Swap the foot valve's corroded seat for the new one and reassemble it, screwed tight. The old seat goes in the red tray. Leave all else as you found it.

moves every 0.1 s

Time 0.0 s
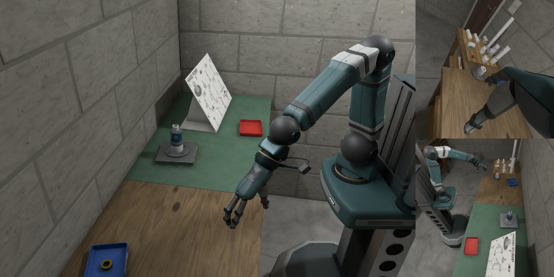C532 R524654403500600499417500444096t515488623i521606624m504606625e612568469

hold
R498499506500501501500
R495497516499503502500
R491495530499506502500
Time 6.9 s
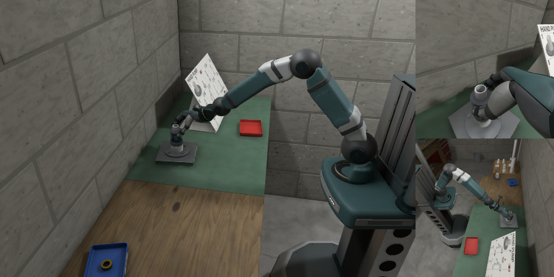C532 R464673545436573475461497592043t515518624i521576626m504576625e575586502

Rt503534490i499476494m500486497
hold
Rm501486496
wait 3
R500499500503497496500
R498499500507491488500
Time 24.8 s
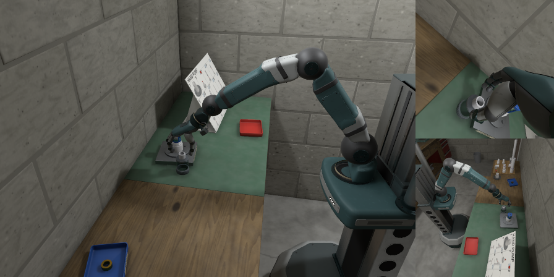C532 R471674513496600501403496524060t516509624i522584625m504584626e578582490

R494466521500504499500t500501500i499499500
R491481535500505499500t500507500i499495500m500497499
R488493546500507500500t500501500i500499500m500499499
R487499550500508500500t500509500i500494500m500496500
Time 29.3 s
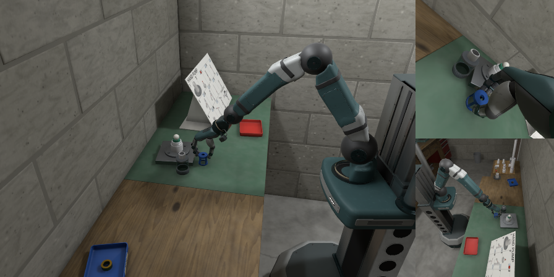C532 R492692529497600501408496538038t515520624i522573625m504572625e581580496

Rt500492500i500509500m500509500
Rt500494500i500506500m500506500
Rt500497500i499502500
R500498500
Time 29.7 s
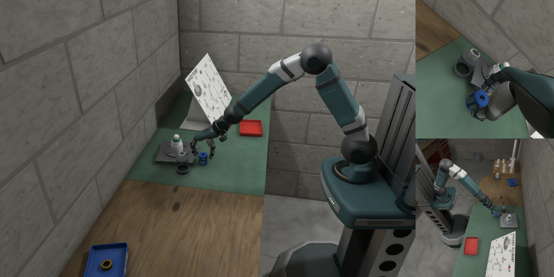C532 R492692529497600501408496538050t515514624i521580625m504579625e581580496

R500489500
R500478500
R500465500
R498456501
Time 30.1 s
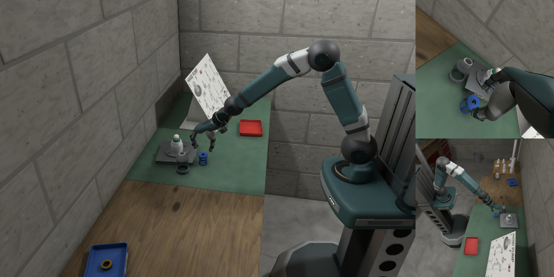C532 R492680529496600501408496538050t515514624i521579625m504579625e586577494

R489459505
R479469510t500506500i500495500m500495500
R467484517
R459495522500501500500t500501500i500499500m500499500
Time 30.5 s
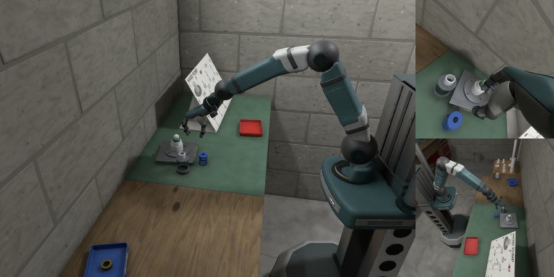C532 R483669533497600502408496538043t515518624i521576625m504576625e586578495

R456501523t500508499i500495499m500498499
R459502522500501501500t500499500i500499500m500499500
R469501517t501507499i500495499m500497499
R478501512t500498500i500501500m500499500
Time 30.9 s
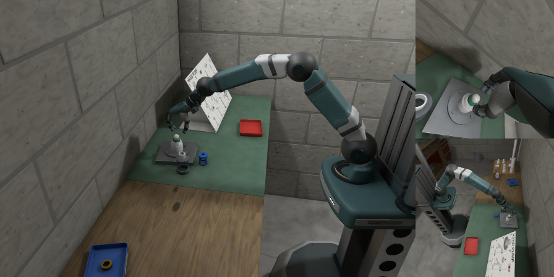C532 R465670543497600501408497540035t515522624i521572625m504574625e572588501

R489501507
hold
R500499500m500500501
hold
R500500500500500500500
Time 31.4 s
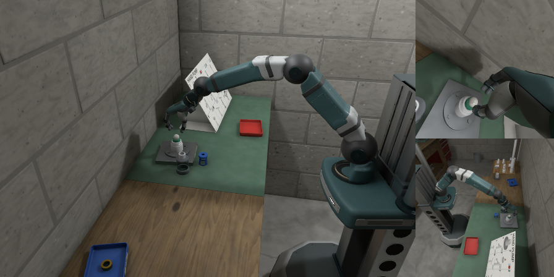C532 R464670544497600502408496540039t515520624i521574625m504574625e570591502

hold
hold
hold
R500510500t500502500i500499500m500498499
R500521500t501510499i500494500m500496499
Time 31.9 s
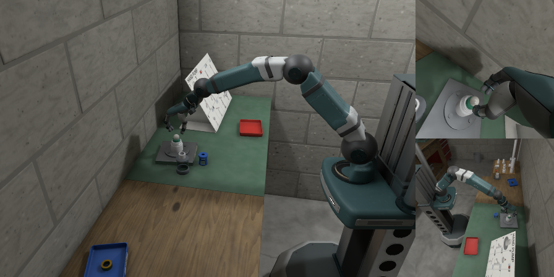C532 R464673544497600502408496540037t515521624i521573625m504573625e570591502

R499522500t500504501i500496501m500496500
R500517499t500508500i500491500m500491500
R500509499t500504500i500497500m500498500
Rt501516496i500489497m500494498
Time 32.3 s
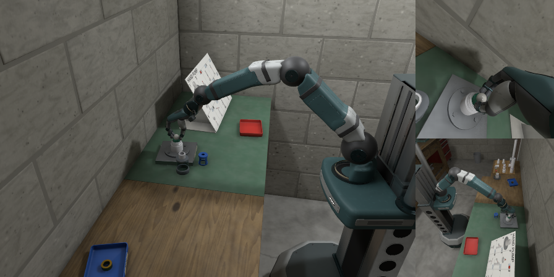C532 R463679544497600502408496540022t516529624i521566625m504566625e568593503

Rt499500500i501500500m500496500
Rt500508498i500493498m500496499
Rt502520493i499485495m500494498
Rt503526490i499482494m500493497
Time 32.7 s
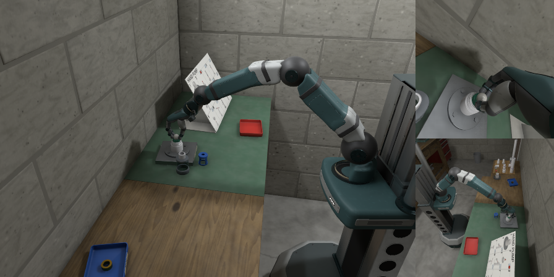C532 R463679544497600502408496540018t515531624i521564625m504564624e568593503

Rt502520493i499487496m500495498
Ri499486496m501494498
R500498500
R500489500t502518494
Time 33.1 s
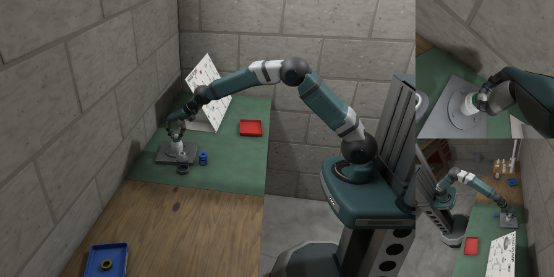C532 R463678544497600501408496540017t515532623i521564625m504564625e568593503

R501479498i499487496
R503476490500499500500t502516495i499488496m500495498
R505479479500497500500t502515495
R509489465500495500500i499489496
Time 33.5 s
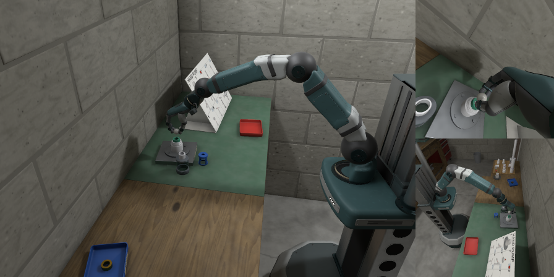C532 R465669538496600501407496537017t515531623i521564625m504564625e572589500

R512498454500493500500t502514496i499489497
R512502451500493500500
R511503454500493499500t502516495i499488496
R508502463500494499500t503517494
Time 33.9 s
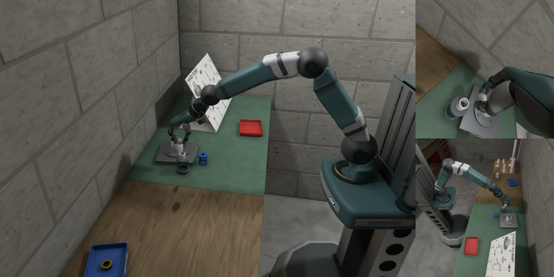C532 R469669520496600501404496528018t515531624i521564625m504563624e577582492

R505501473500496500500t503518494i500487496m500495498
R503501485t503519494
hold
Rt502518494
hold
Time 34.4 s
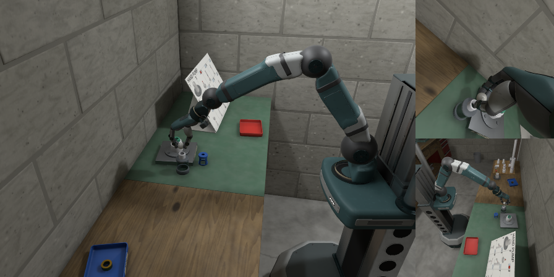C532 R471670513496600501403496524017t516531624i522564625m504563624e579580490

R500499500500500500500
hold
Rt502516495
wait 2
R501506503
R501512506500501500500
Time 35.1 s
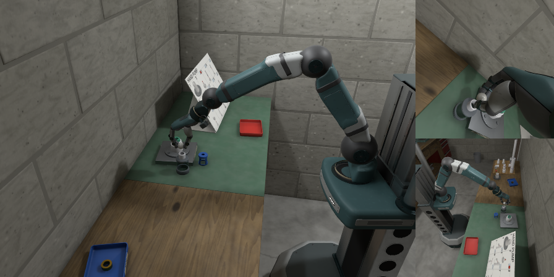C532 R471671513496600501403496524017t516531624i522563625m504563624e579581490

R501515505
R501516502t501512496i499491497m500496499
R500513501t500504499i500497499m500499500
R500509501t500499500i500501500m500501500
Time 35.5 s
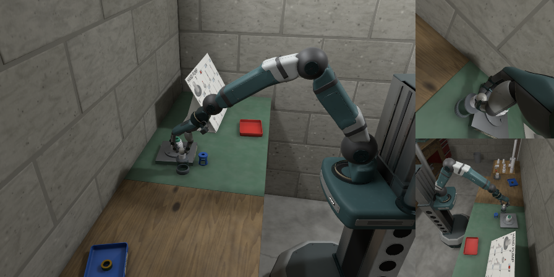C532 R471677515496600501403496525018t516530624i522564625m504564625e577582491

R500504500t500497500i500503500m500503500
Rt500496500i500505500m500505500
Rt500493500i500508500m500507500
Ri499505500
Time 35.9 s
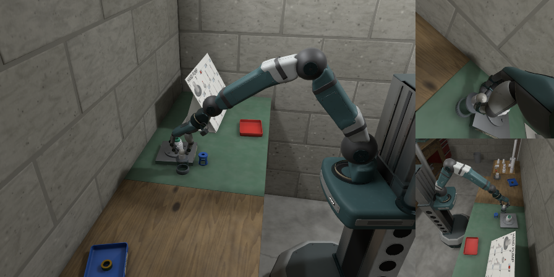C532 R471678514496600501403496525026t515527624i522568625m504568625e576583491

hold
R500498500
R500490500
R500481502t500495501i500504500m500505501
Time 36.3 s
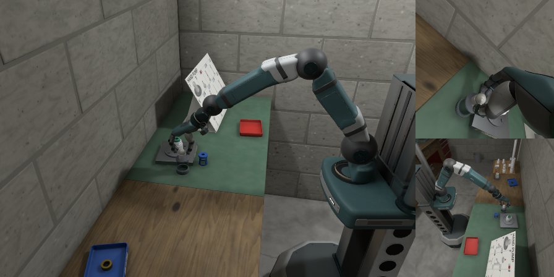C532 R471676514496600501403496525035t515522624i521572625m504572625e577582491

R498478510500502500500
R494482521500504500500t500496500
R490490534500505500500
R488497545500507500500i500501500
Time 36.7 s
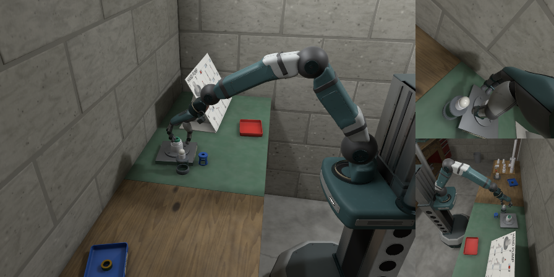C532 R469669523496600501405496530044t515517624i521576625m504576626e577583493

R487501549500507500500
R487503545500506500500
R491507534500505500500
R495510522
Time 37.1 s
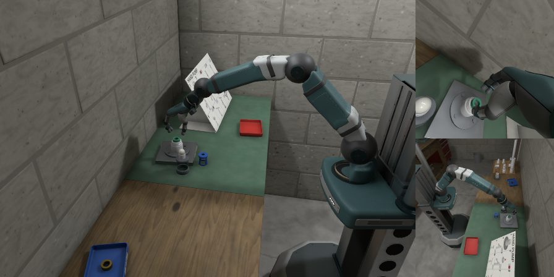C532 R464670541497600501408497539044t515517624i521576625m504576626e571590501

R498507511
hold
hold
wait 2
R500500500500500500500
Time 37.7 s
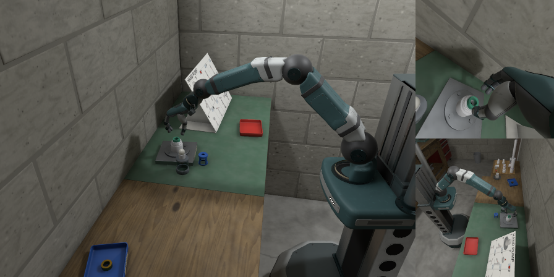C532 R463672544497600502408496539044t515517624i521576625m504576626e570591502

hold
hold
R501511500t500503500i500498500m501498499
R501521500t500509499i500494499m501496499
R500522500t500504500i500497500m500498500
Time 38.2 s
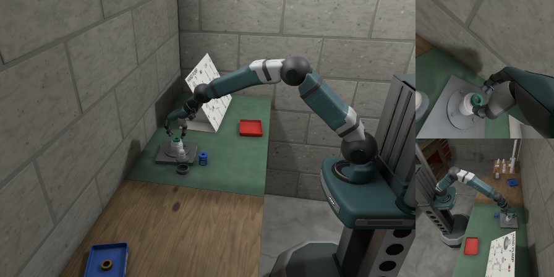C532 R464678544497600502408497539036t515522624i521573625m504574625e568592503

R500516500t501513498i500491499m500495499
R500509500t500502501i500497501m500495501
Rt500501500i500496500m500496500
Rt499495501i500502500m500496500
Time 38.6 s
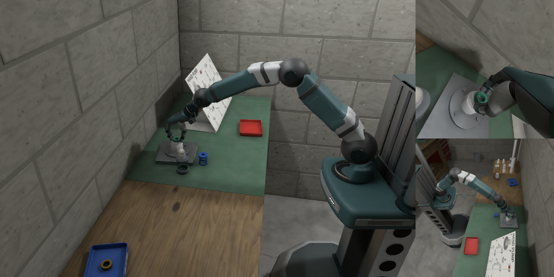C532 R463681544497600502408496539029t516526624i521569625m504570625e567594503

Rt500503499i500496499m500498499
Rt501515496i500489497m500495498
Rt501510498i500493499m500497499
Ri500494499m500496499
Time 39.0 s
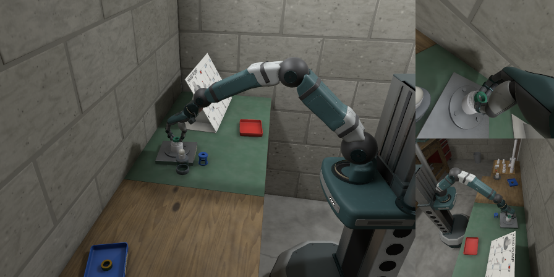C532 R463681544497600502408496539025t515528623i522567625m504568624e567594503

Rt501509498i499492498
R500498500t501511498i499491498
R501490500t501512497i499490497
R504481502500501500500t501514496m500497499
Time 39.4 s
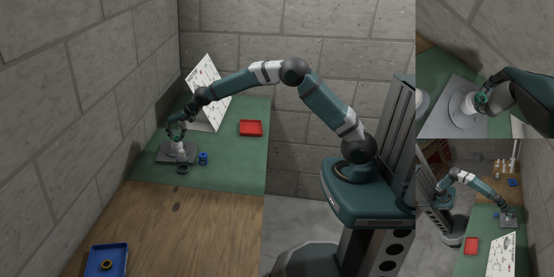C532 R464678544497600502408496539025t515527624i521567625m504567625e568593503

R513483508500502500500t501515496i499489497m500496499
R523491515500504500500
R534499522500506500500t502516496i500488497m500495499
R541504527500507500500t502517495i500487496
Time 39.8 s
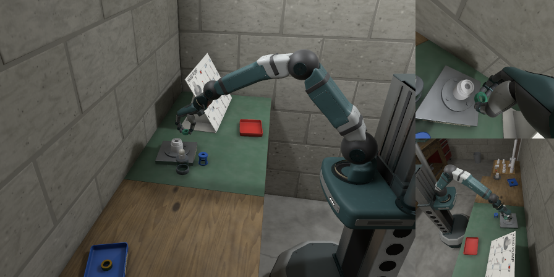C532 R475676551496600502411496546024t515528624i521567625m504567625e575588504

R544507529500508500500t503519494i500486496m500494498
R545508529500508500500t503520494i499485496
R545507529500509499500t503521494m501493498
R545507530500509499500m501494498
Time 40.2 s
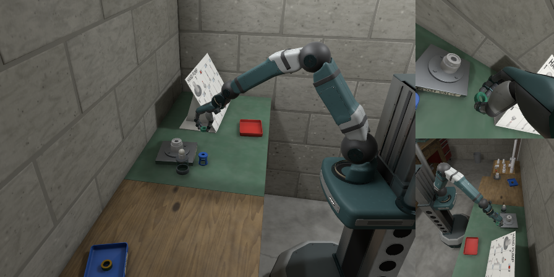C532 R495679563497600502418496557023t515528624i522566625m504566625e584582506

R545507530500509499500t503523493i499484495m501493498
R545507530500509500500t503524492i499483494
R546507530500510500500
R546507530500510499500t503522493i498484495
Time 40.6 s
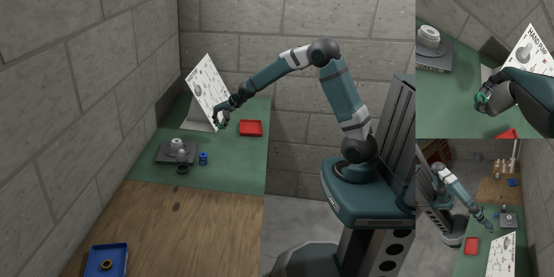C532 R512682574497600502426496567023t515528624i522566625m504567625e591579508

R546507531500510499500t503521493i498485495
R545507531500510500500t503520494i499486496m500494498
R546507530500510500500t502519494m500495498
R546507529500510499500t502518494i500487496
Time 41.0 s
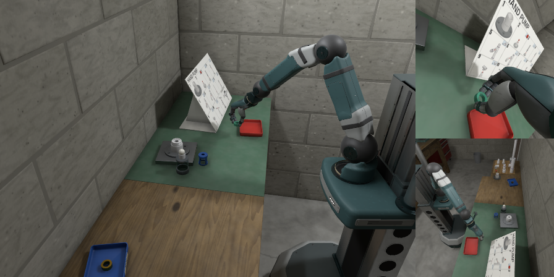C532 R534685588497600503439496579023t515528624i522566625m504566625e597578512

R544507529500510500500t502518495i499487496
R541507527500509500500t502517495
R533505521500507500500t502518495
R524503515500505500500t502515496i499489497m500496499
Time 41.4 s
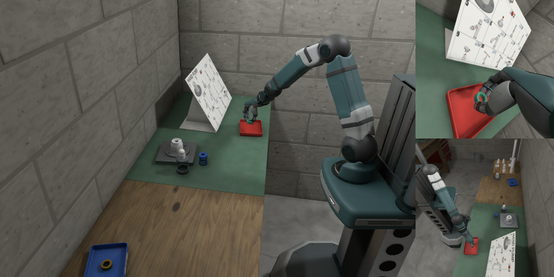C532 R549688597498600503449496586024t515528624i521566625m504566625e602578516

R513502508t502514496i499490497m500497499
Rt501513497
R501499501500500500500
hold
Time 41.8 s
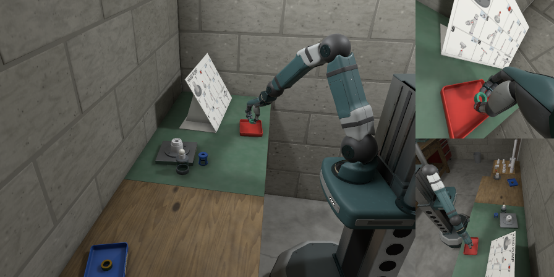C532 R551688599498600503450496587024t515527624i521566625m504566625e603578517

hold
R500500500
R500501500
R500508500
R500515500
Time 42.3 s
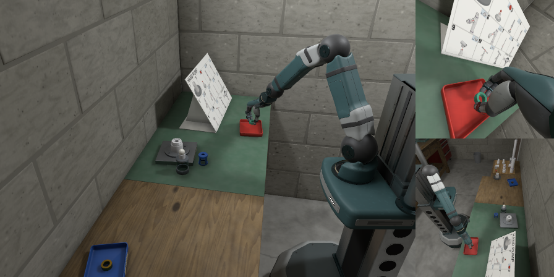C532 R551691599498600503450497587024t515527624i521566625m504566625e603579517

R500518500
R500518500t501510497i500493498m500498499
R500515500t500504500i500498500m500499500
R500510500t500499500i500501500m500501500
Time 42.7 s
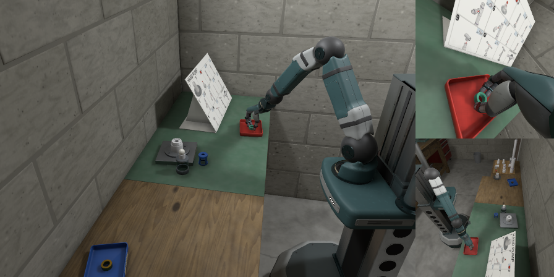C532 R551698599498600503450497587026t515526625i521567626m504567625e600582521

R500504500t500497500i500503500m500503500
Rt500495500i500505500m500505500
Rt500492500i500508500m500508500
Rt500494500i500505500m500505500
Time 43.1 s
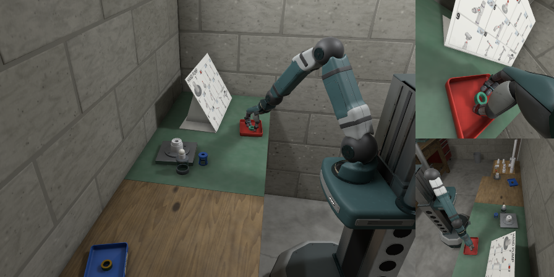C532 R551698599498600503450496587039t515520625i521574626m504574625e600582522

Rt500497500
R500498500
R500489500
R499478498t500499500i500502500m500502500
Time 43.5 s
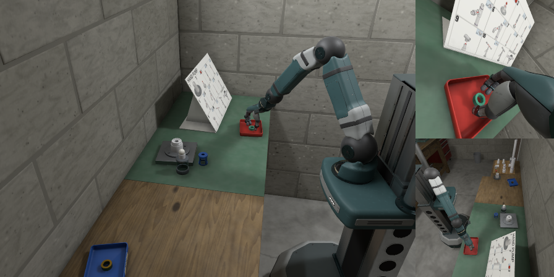C532 R551695599498600503450496587041t515518625i521575625m504575625e601582521

R495471490500498500500
R489471480500495500500i500501500
R481479468500493500500
R474487458500491500500
